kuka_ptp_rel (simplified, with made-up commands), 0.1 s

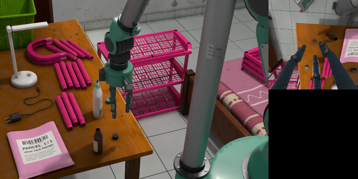R joints -61 28 40 84 0 28 -30, 357 589 156, 0 -1 -100, -100 -1 0, 55. Torso joints 167. Camera -724 90 1131, 75 30 -59, 40 -91 4

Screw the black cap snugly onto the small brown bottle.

PTP_REL {A1 -0.02, A2 1.97, A3 0.23, A4 -1.39, A5 0.52, A6 -0.85, A7 -9.77}
